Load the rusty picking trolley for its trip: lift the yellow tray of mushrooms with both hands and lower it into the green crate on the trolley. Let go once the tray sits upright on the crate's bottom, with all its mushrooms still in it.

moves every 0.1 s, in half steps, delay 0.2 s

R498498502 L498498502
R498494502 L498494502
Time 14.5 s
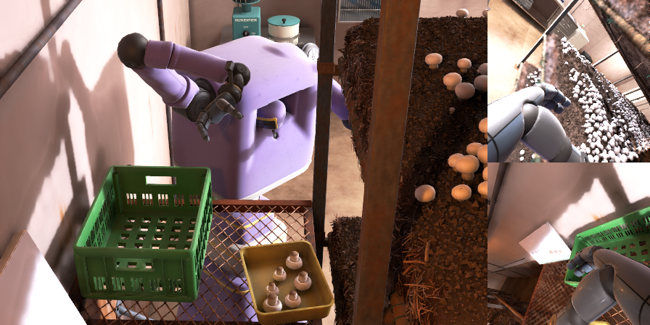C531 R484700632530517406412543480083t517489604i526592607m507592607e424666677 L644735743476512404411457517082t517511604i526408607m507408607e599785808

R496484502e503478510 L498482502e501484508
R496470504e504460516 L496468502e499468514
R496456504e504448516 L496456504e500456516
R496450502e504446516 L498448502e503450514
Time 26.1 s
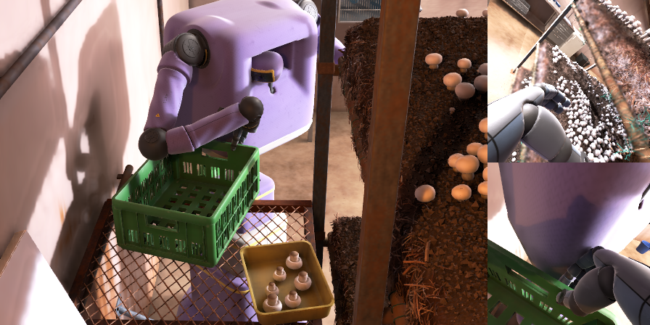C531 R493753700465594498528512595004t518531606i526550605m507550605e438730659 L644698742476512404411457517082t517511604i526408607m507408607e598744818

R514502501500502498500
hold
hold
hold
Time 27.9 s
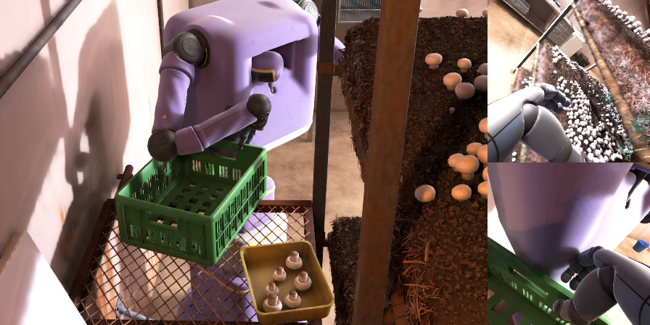C531 R498749699466594498528512595026t517519605i526561606m507561606e442728657 L644698743476512404411457517082t517511604i526408607m507408607e598744818

R506460475503470492500e526460477
R507466473503464490500e522458478
R507470471503462488500e520452478
R507474471501462486500e516450478
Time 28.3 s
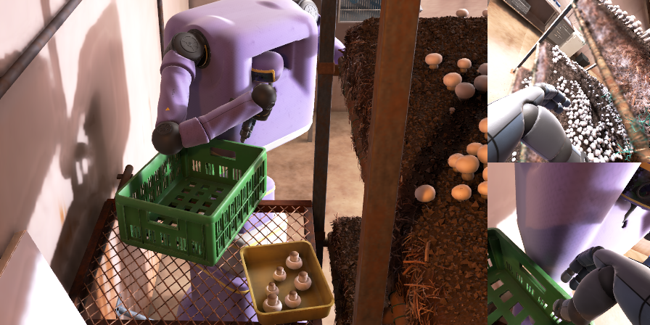C531 R499741694472596494507509599026t517519605i526561606m507561606e447718651 L644698742476512404411457517082t517511604i526408607m507408607e598743818

R507478471501464486500e514456482
R507482469501464486500e513460487
R507484469501464488500e511460489
R507488469501462488500e509456489
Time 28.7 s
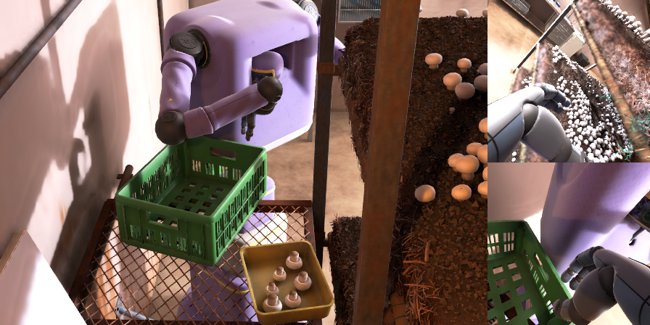C531 R502737688483598489484508598026t517519605i526561606m507561606e449711648 L644698743476512404411457517082t517511604i526408607m507408607e598744818

R509492469501462488500e507456489
R509496467501462488500e507458491
R509498467501462488500e510468495
R509502467501462490500e506474495
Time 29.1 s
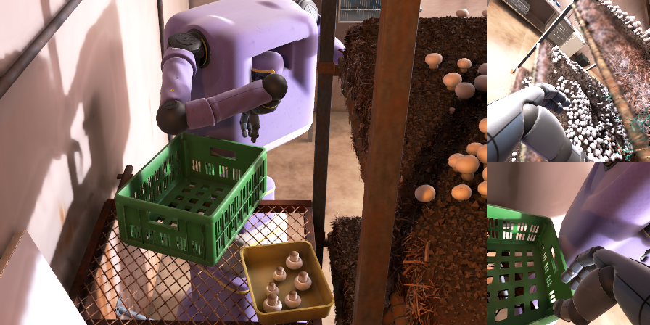C531 R504735681495599486458510590026t517519605i526561606m507561606e451702646 L644698743476512404411457517082t517511604i526408607m507408607e598744818

R509506465501462490500e510470497
R508510463501462490500e508468497
R507512465501462492500e506468497
R507512465503460494500e506474497
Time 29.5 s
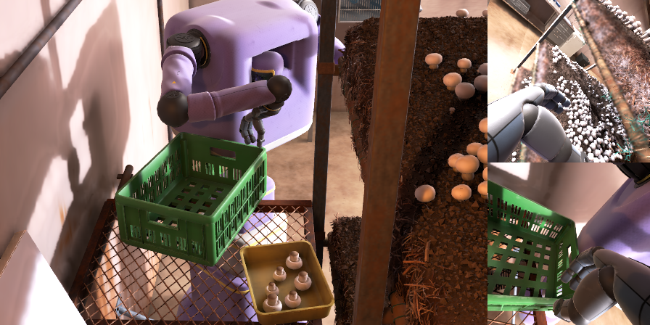C531 R507736674506599487436514575026t517519605i526561606m507561606e452695645 L644698743476512404411457517082t517511604i526408607m507408607e598744818

R509514465503460494500e510478499
R509516465503460494500e508482499
R509514465503462494500e512482501
R509516465502462496500e514488501
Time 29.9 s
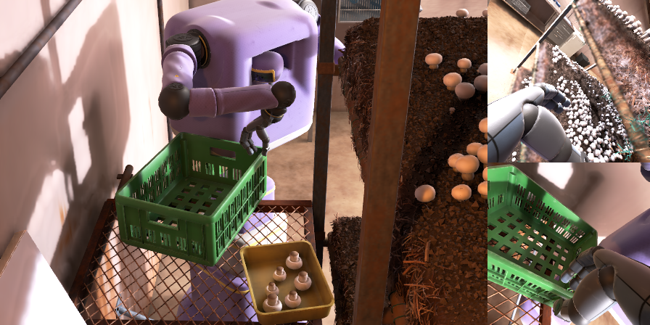C531 R509739665515599494415516551026t517519605i526561606m507561606e454688644 L644698743476512404411457517082t517511604i526408607m507408607e598743818

R509516465502460496500e514488501
R509518465504460496500e514486501
R509516465504462496500e512488501
R507516465504460496500
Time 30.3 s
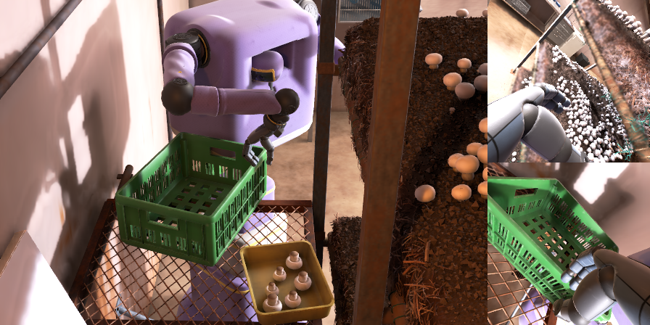C531 R512743657519598501405518525026t517519605i526561606m507561606e456685644 L644698743476512404411457517082t517511604i526408607m507408607e598744818

R507516467504460498500
R507516467504462498500
R509516467504462498500
R507516467504460498500
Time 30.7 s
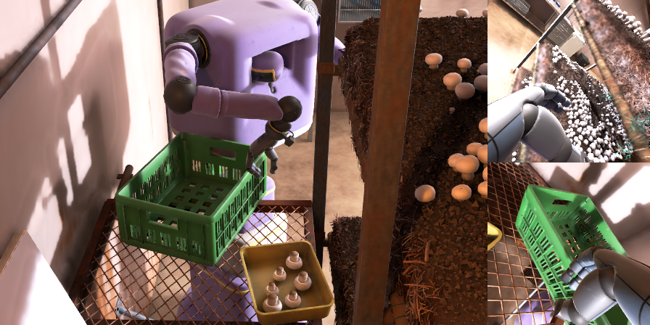C531 R514747649519598509402519497026t517519605i526561606m507561606e458685644 L644698743476512404411457517082t517511604i526408607m507408607e598744818

R507516469504460500500
R507514469504460500500
R509514469502460500500
R507516469502462502500
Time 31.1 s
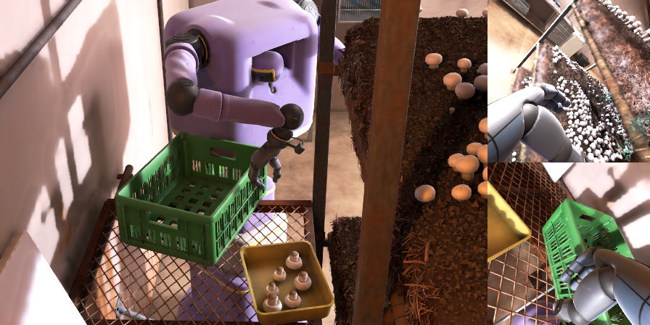C531 R516751642516597517407520469026t517519605i526561606m507561606e459686645 L644698743476512404411457517082t517511604i526408607m507408607e598744818

R507516469504462502500
R507514469504460502500
R507514469502460502500
R507514471502460504500
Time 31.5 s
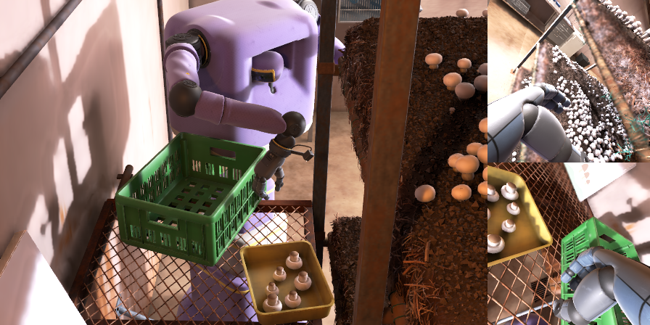C531 R517755636508597523419520444026t517519605i526561606m507561606e461687645 L644698743476512404411457517082t517511604i526408607m507408607e598744818

R507514471502462504500
R509514471502462504500
R507514471503462506500
R507514473503460506500
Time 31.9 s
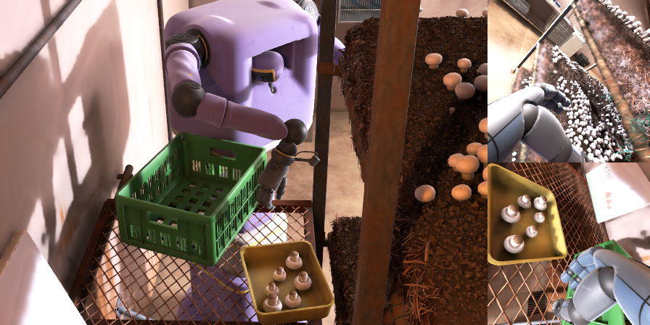C531 R519758629498597526438519424026t517519605i526561606m507561606e463688645 L644698743476512404411457517082t517511604i526408607m507408607e598744818

R507514473503460506500
R507512473503462506500
R507512473503462506500
R508514475503460508500
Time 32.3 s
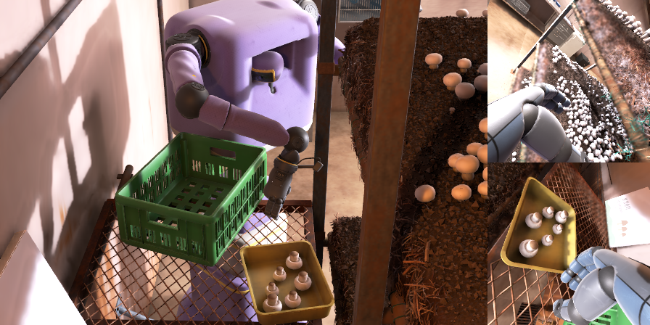C531 R521761623487596526458518411026t517519605i526561606m507561606e464689645 L644698743476512404411457517082t517511604i526408607m507408607e598744818

R506514475501460508500
R506512475501462506500
R506512477501464506500
R504512479501468506500
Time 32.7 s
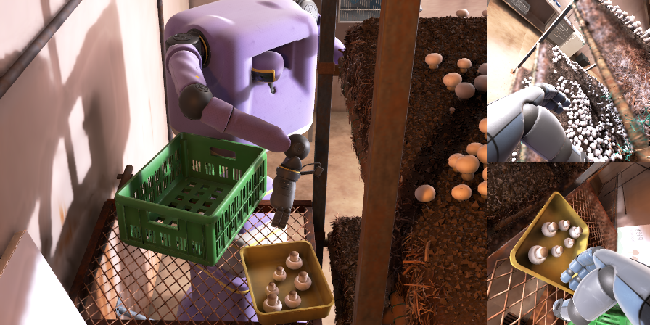C531 R522764617474594522484518403026t517519605i526561606m507561606e467690646 L644698743476512404411457517082t517511604i526408607m507408607e598744818

R504508483503474506500
R503504488500480504500
R501502494500486502500
R500500498500492500500
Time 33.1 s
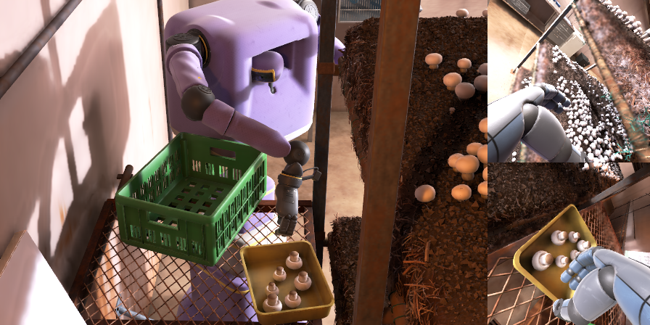C531 R523767613466593516505519402026t517519605i526561606m507561606e468691646 L644698743476512404411457517082t517511604i526408607m507408607e598744818

hold
hold
R494510505490496497500 Lt500498501i500502500m500502500
R491524507479492494500 Lt500489501i500512500m500512500
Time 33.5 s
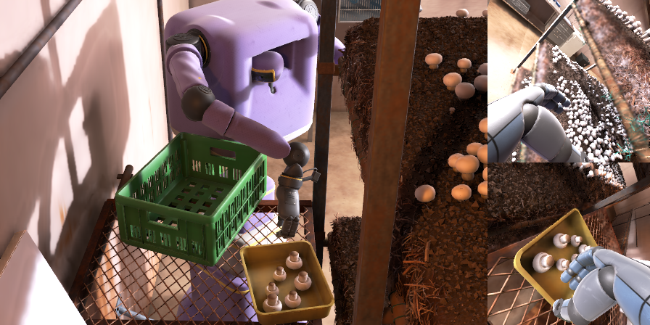C531 R524767612464592514510519402026t517519605i526561606m507561606e468691646 L644698743476512404411457517082t517511604i526408607m507408607e598744818

R487536511473490491500
R487542511473490489500 Lt500487501i500511500m500511500
R491546511477492490500 Lt500488500i500511500m500511500
R495540509483494494500 L496498500t500488500i500512500m500512500
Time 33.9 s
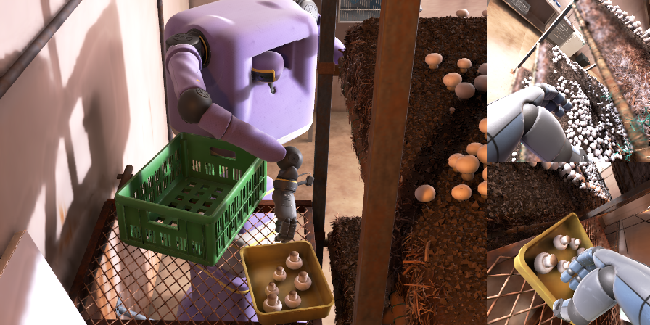C531 R522775613470595495517500402026t517519605i526561606m507561606e465694646 L644698743476512404411457517064t517499606i526420607m507420607e598744818

R497532506490496497500 L487500495502504498500t500489500i500512500m500512500
R496520504494498499500 L475504490501508494500t500489500i500512500m500512500
R499510510 L460508484503512490500t500497500i500501500m500501500
R500502518 L443514476505518485500t500493499i500506498m500503499
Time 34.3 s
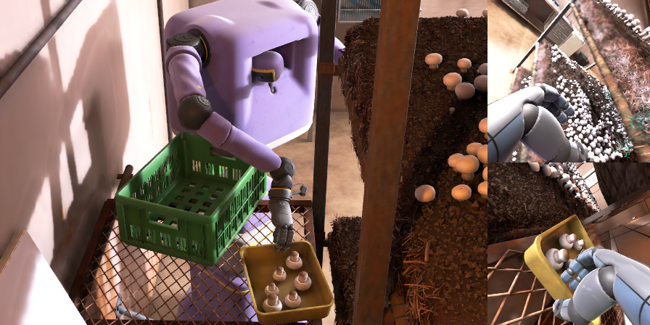C531 R521782614473595485520491403026t517519605i526561606m507561606e465699646 L642698741473513405411459519036t517486606i526434607m507434607e597744818

R501498528500502500500 L429518469506524481500t500498500i500504500m500504500
R502498538 L416520466506526479500t500497500i500505500m500505500
R503498548500502500500 L408522467506530477500t500494499i500505499m500502500
R503496554500502500500 L404522467506530477500t502479494i500513495m500507498
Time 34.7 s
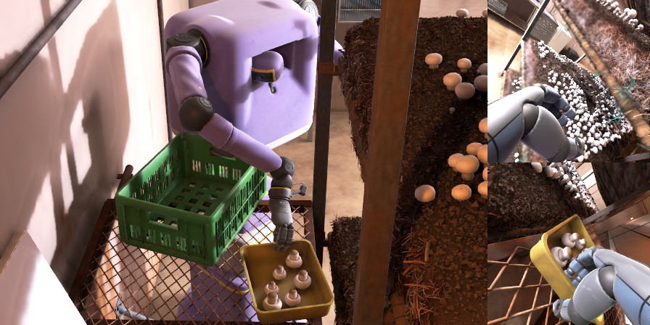C531 R522783619473595485519491402026t517519605i526561606m507561606e466700647 L627703735461521411410469532027t517481606i526439607m507439607e594747818

R504496560500504500500 L402524468504532478500t500496499i500504499m500502499
R506498562 L402524470502532478500t500505501i500498501m500498501
R504498560500502500500 L403524472502530478500
R504496558500504500500 L401524474502530476500
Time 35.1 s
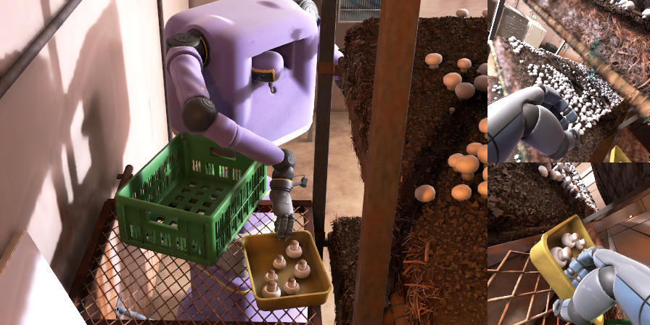C531 R523783631472595486517490402026t517519605i526561607m507561607e469701647 L606709728446531422416483552014t517473604i526443605m507443605e590750818

R503496554 L399524474500532476500
R503498548 L401524474498532478500e480516482
R502498540502502500500 L401524476498530478500
R503498532 L399524476498530476500
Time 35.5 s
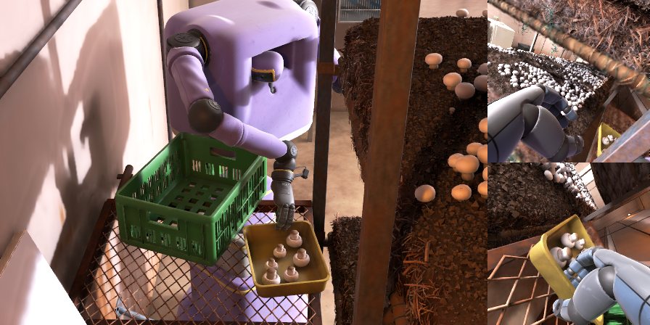C531 R524783642472595486516490402026t517519605i526561607m507561607e473702649 L585715722436542436428497570023t517479605i526440606m507440606e586753816

R502496522 L399526476495530474500
R501496514 L399528474493528475500
R498486504 L401528474494528477500
R498476496 L403528472494528477500
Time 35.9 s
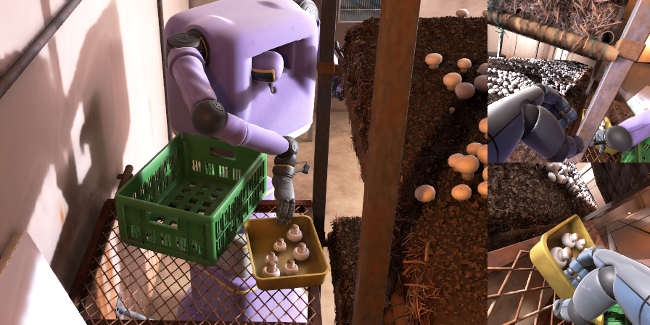C531 R525783647472595487515491401026t517519605i526561607m507561607e474703649 L563721717432552449446511583023t517479605i526440606m507440606e582755811

R499462488 L402530468491526473500
R498456478498500502500 L402532464491524471500
R496456464 L407534459489520471500
R499462450498500502500 L415536452487516469500
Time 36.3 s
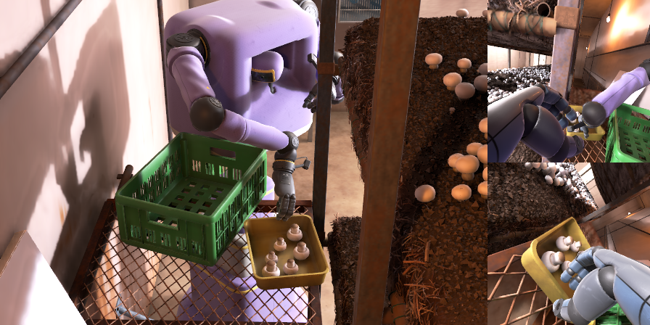C531 R525776644472595487515491402026t517519605i526561606m507561606e472699648 L542728710434563459467524591024t517479605i526440606m507440606e577758803

R499468432496500504500 L424540441487512469500e489496447
R500474418495498507500 L437542430487508469500e492492442
R501480409495498507500 L456546420489502469500
R501484407495498507500 L469544415489496471500
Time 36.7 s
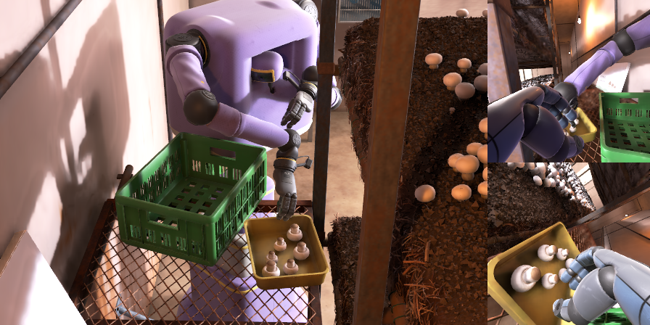C531 R524770630469594485516489402026t517519605i526561606m507561606e469694646 L526737697446573458483539591024t517479605i526440606m507440606e573758792

R499490410495498507500 L483542411491492473500
R501490409493496507500 L497540408494488477500
R503492409493496509500 L509538407498486480500e493472434
R503494411493496509500 L515536408500484482500e518456424
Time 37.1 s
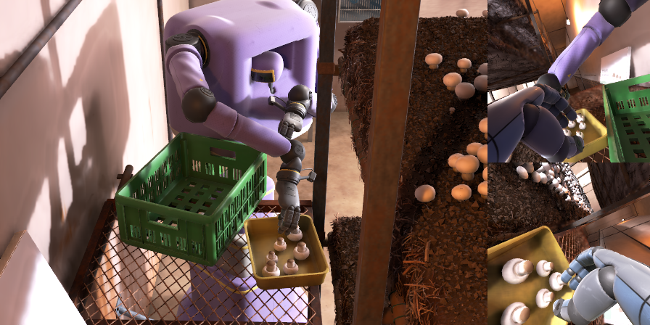C531 R525767610464591481518486403026t517519605i526561606m507561606e469693646 L523747677464580452487547587024t517479605i526440606m507440606e565756780

R506496417491496509500 L523534407502482484500e522446419
R505496425491496509500 L524532415505482487500e514442424
R504496437491496509500 L523524427505484489500e509442431
R501496452493496509500 L520518442505488491500e504446441
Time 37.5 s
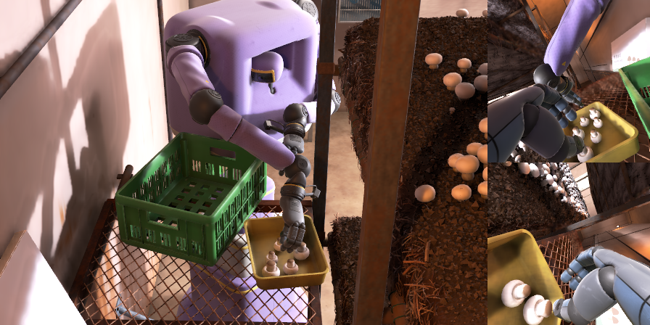C531 R525767591458587475521483404026t517519605i526561606m507561606e475695648 L527756657480584450483547586024t517479605i526440606m507440606e568746763

R501498468495498507500 L514512458503492494500e498460458
R502496478494498505500 L512508475502494496500e495472472
R501496492 L505504489e497486486
L502498500500498500500
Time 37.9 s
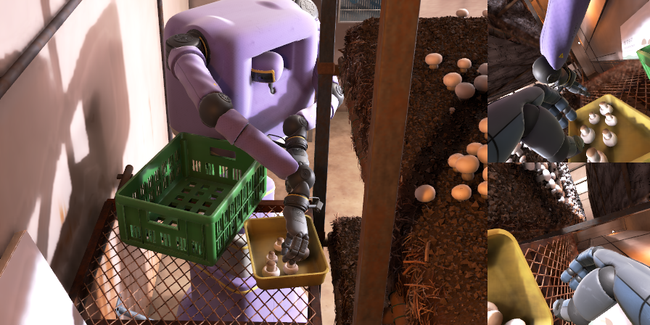C531 R526767582454584471524480405026t517519605i526561606m507561606e480699650 L531760646488587451479546587024t517479605i526440606m507440606e568737754

L500496504
hold
hold
hold
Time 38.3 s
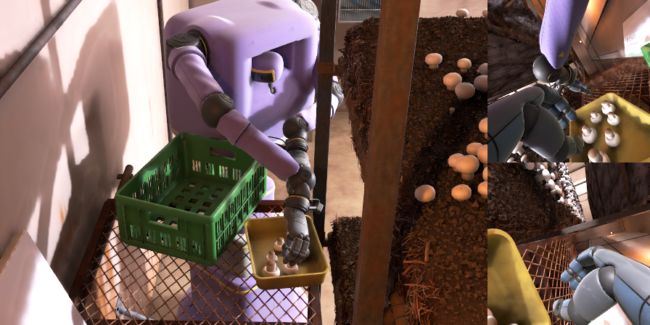C531 R526766581454584470524480405026t517519605i526561606m507561606e480699651 L531760646488587451478546586024t517479605i526440606m507440606e568736754

L498496504
R500496504 L499494506
hold
L502498504
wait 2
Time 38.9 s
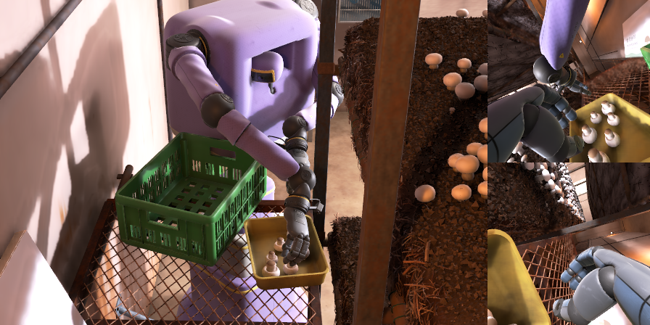C531 R526766581454584470524480405026t517519605i526561606m507561606e481699651 L531759646488587451479546586024t517479605i526440606m507440606e568737754

R498506504 L498508504502502500500
R496516504500500498500 L497522506e506494495
R494528505 L495538509504502500500e509486493
R492536503498502498500 L497550508506504499500e511482489
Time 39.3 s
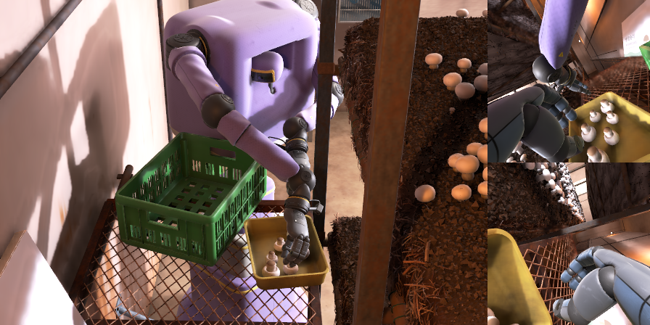C531 R526768581455584470524479405026t517519605i526561606m507561606e481700651 L530762646488587452479545587024t517479605i526440606m507440606e568736754

R494542505 L497560508e505486489
R494542505500500498500 L499562506502502500500e493496493
R498536504 L498554504
R499532506 L498546504
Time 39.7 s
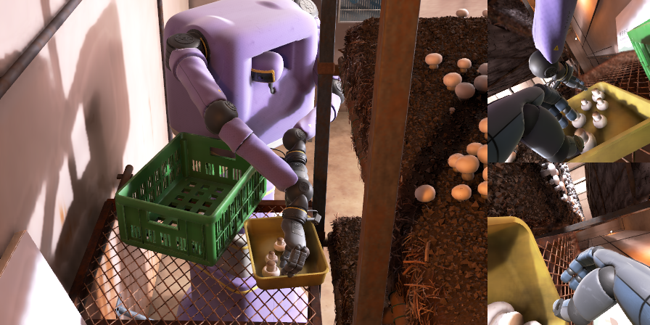C531 R525776581455584470523479405026t517519605i526561606m507561606e482705653 L530773647487588455481542589024t517479605i526440606m507440606e570734752

R499524506 L500534504
R498514504 L502524504
R498508504 L500514504
R500504504 L498508502
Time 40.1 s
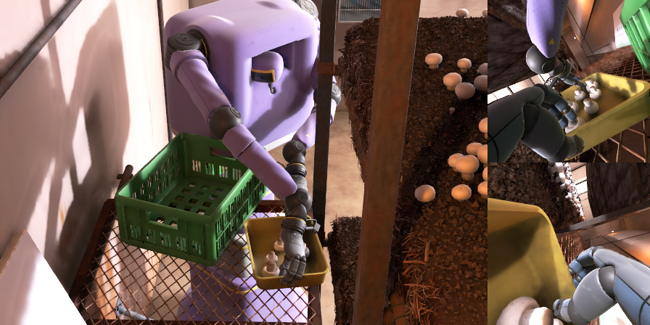C531 R525784581456585470523479405026t517519605i526561606m507561606e486712657 L530783647487589456481542589024t517479605i526440606m507440606e565737753

R500500504
L500500504
hold
hold
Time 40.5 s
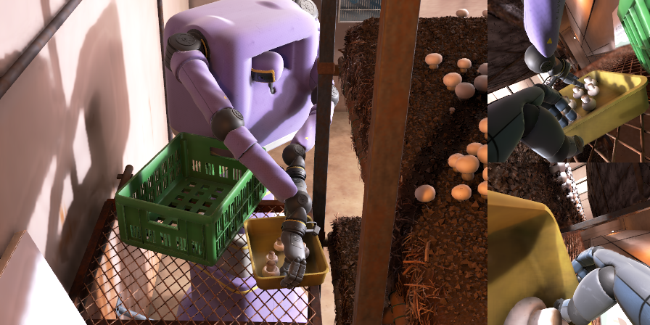C531 R525785581456585470523479405026t517519605i526561606m507561606e487713658 L530785647487589455481542589024t517479605i526440606m507440606e564737753

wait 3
R496494504
hold
R498494504
hold
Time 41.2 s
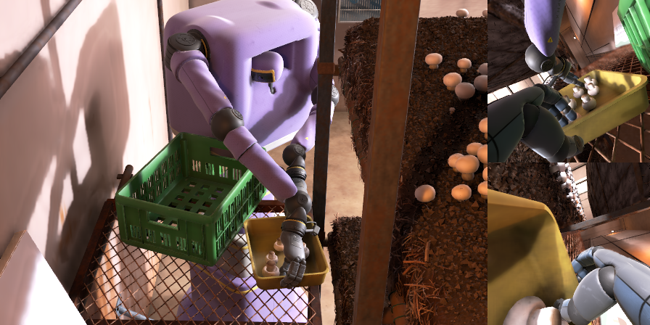C531 R524785581456585470523479405026t517519605i526561606m507561606e486713657 L530785647487589456481542589024t517479605i526440606m507440606e564737753

hold
Rt500505500i500495500m500495500 Lt500495500i500505500m500505500
hold
Ri500495500m500495500 Li500505500m500505500
Rt500504500i500495500m500495500 Lt500497500i500505500m500505500
Ri500495500m500495500 Lt499497500i500505500m500505500
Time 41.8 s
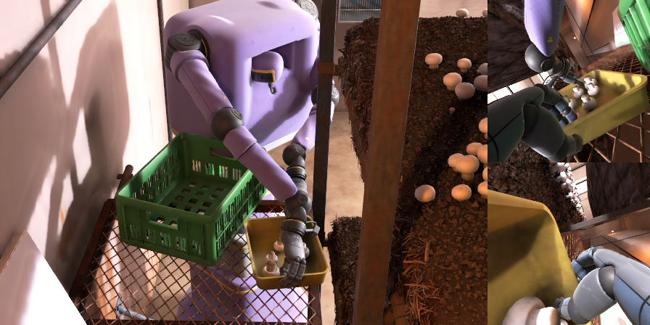C531 R525785581456585470523479405019t517523605i526557606m507557606e486713657 L530785647487589456481542589017t517476605i526444607m507444607e564737753

Rt499504500i500495500m500495500 Lt499497500i500505500m500505500
Rt499504500i500495500m500495500 Lt500496500i500505500m500505500
Rt500504500i500495500m500499500 Lt500496500i500505500m500505500
Rt500504500i500495500m500501500 Lt500496500i500505500m500505500
